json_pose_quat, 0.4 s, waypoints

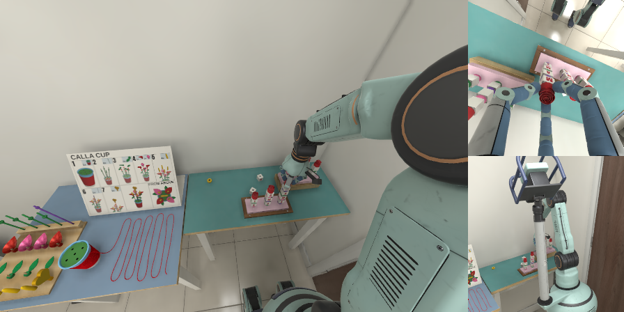R 386 -72 990, 0 0 -100, 15 99 0, 24, tips 0 -19 147, 18 10 146, -18 10 147. Base. Camera 53 199 1523, 69 -9 -72, -13 -99 0
{"arm": {"position": [0.386, -0.072, 0.990], "rotation": [0.000, 0.075, 0.997, -0.002], "gripper": 0.024, "thumb": [0.000, -0.019, 0.147], "index": [0.018, 0.010, 0.146], "middle": [-0.018, 0.010, 0.147]}, "base": [0.000, 0.000, 0.000]}

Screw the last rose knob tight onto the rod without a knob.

{"arm": {"rotation": [0.000, 0.076, 0.997, -0.002], "gripper": 0.006, "thumb": [0.000, 0.007, 0.132], "index": [-0.012, -0.007, 0.125], "middle": [0.013, -0.007, 0.125]}}
